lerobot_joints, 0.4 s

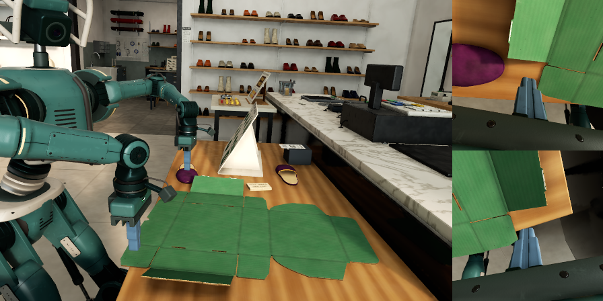R joints 109 61 -119 117 -86 72 -130, 399 -262 86, 1 5 -100, 5 -100 -5, 0. L joints 104 70 -114 123 -91 77 -125, 369 288 85, 1 -3 -100, 6 -100 3, 0. Torso joints 354. Base. Camera 675 -894 484, -13 96 -26, 99 15 5
{"right_j1.pos": 108.8, "right_j2.pos": 61.2, "right_j3.pos": -119.4, "right_j4.pos": 117.3, "right_j5.pos": -86.5, "right_j6.pos": 72.2, "right_j7.pos": -129.7, "right_grip.pos": 0, "left_j1.pos": 104.3, "left_j2.pos": 70.2, "left_j3.pos": -113.7, "left_j4.pos": 123.0, "left_j5.pos": -90.7, "left_j6.pos": 77.0, "left_j7.pos": -125.0, "left_grip.pos": 0, "t1.pos": 354.4, "forward.pos": 0.0, "left.pos": 0.0, "turn_left.pos": 0.0}

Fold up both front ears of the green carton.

{"right_j1.pos": 109.9, "right_j2.pos": 60.0, "right_j3.pos": -119.6, "right_j4.pos": 122.8, "right_j5.pos": -88.4, "right_j6.pos": 74.2, "right_j7.pos": -122.8, "right_grip.pos": 1, "left_j1.pos": 106.4, "left_j2.pos": 68.5, "left_j3.pos": -115.4, "left_j4.pos": 128.3, "left_j5.pos": -91.9, "left_j6.pos": 78.5, "left_j7.pos": -118.1, "left_grip.pos": 0, "t1.pos": 355.0, "forward.pos": 0.1, "left.pos": -0.1, "turn_left.pos": 0.0}
